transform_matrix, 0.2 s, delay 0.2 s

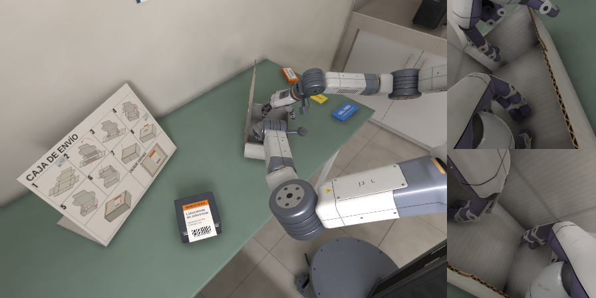R 628 -4 58, 9 -26 -96, 84 54 -7, 96, tips 15 -12 123, 24 106 124, 6 106 125, -10 40 67, -21 39 59. L 583 119 15, 6 -5 -100, -74 67 -8, 15, tips 13 -38 121, 24 -68 125, 7 -69 125, -10 -40 67, -21 -39 59. Base. Camera 185 711 764, 49 -45 -75, -68 -73 0
right matrix: -0.539 0.838 0.087 0.628 0.800 0.541 -0.258 -0.004 -0.264 -0.069 -0.962 0.058; gripper: 0.096; thumb: 0.015 -0.012 0.123; index: 0.024 0.106 0.124; middle: 0.006 0.106 0.125; ring: -0.010 0.040 0.067; little: -0.021 0.039 0.059
left matrix: -0.672 -0.738 0.062 0.583 -0.741 0.670 -0.050 0.119 -0.004 -0.079 -0.997 0.015; gripper: 0.015; thumb: 0.013 -0.038 0.121; index: 0.024 -0.068 0.125; middle: 0.007 -0.069 0.125; ring: -0.010 -0.040 0.067; little: -0.021 -0.039 0.059
base: 0.000 0.000 0.000

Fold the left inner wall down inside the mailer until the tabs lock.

right matrix: -0.540 0.837 0.082 0.632 0.800 0.542 -0.259 -0.003 -0.261 -0.074 -0.963 0.054; index: 0.023 0.106 0.124
left matrix: -0.671 -0.740 0.037 0.579 -0.741 0.670 -0.034 0.125 0.000 -0.050 -0.999 -0.013; gripper: 0.050; thumb: 0.016 -0.005 0.126; index: 0.023 -0.070 0.126; middle: 0.007 -0.071 0.126
